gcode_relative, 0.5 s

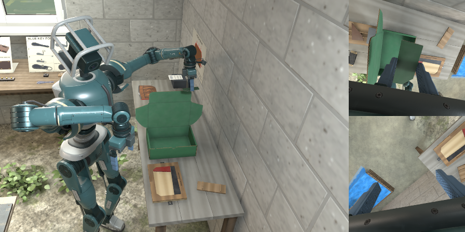R 387 -284 1248, 0 0 -100, 0 100 0, 110. L 429 418 1195, 18 -9 -98, 50 -85 17, 38. Base. Camera 830 -1002 2064, -26 76 -59, 93 37 6

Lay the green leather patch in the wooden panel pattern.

T2 G91 G1 X30.7 Y-123.9 Z-67.5 A2.9 B5.6 C-0.2 S33.4
